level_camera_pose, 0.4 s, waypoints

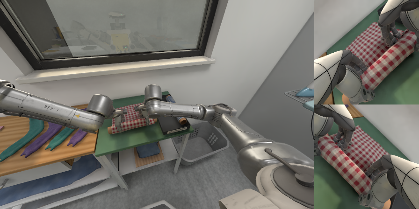R -73 487 426, 7 98 -20, -51 21 83, 41, tips 14 23 134, 25 81 135, 6 78 135, -11 75 132. L -205 488 380, 7 98 -20, 13 -20 -97, 39, tips 14 -24 134, 25 -80 135, 6 -78 135, -11 -75 132. Base. Camera 510, 0 64 77, 100 0 0
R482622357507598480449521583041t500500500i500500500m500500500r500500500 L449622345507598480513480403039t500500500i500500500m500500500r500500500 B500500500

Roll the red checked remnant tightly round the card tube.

R482621356507597478449522583026t501516497i499491499m500496499 L449621345507597479512478403024t501484497i499510499m500502499r500501500
